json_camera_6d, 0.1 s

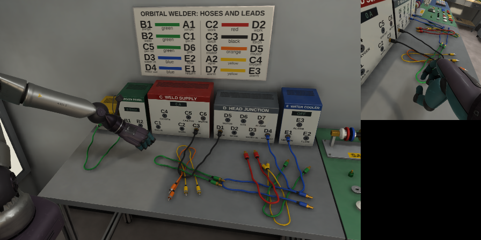R -143 94 1172, 18 56 81, 94 14 -30, 7, tips 18 31 107, 18 63 108, 6 43 74, -10 40 66, -21 39 60. Base. Camera 761, -5 -85 -53
{"arm": {"position": [-0.143, 0.094, 1.172], "rotation": [0.281, -0.818, 0.502, 0.943, 0.137, -0.304], "gripper": 0.007, "thumb": [0.018, 0.031, 0.107], "index": [0.018, 0.063, 0.108], "middle": [0.006, 0.043, 0.074], "ring": [-0.010, 0.040, 0.066], "little": [-0.021, 0.039, 0.060]}, "base": [0.000, 0.000, 0.000]}

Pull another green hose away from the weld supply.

{"arm": {"position": [-0.110, 0.134, 1.163], "rotation": [0.304, -0.810, 0.502, 0.934, 0.148, -0.327], "gripper": 0.007, "thumb": [0.018, 0.031, 0.107], "index": [0.018, 0.064, 0.108], "middle": [0.006, 0.043, 0.074], "ring": [-0.010, 0.040, 0.065], "little": [-0.021, 0.039, 0.059]}, "base": [0.000, 0.000, 0.000]}
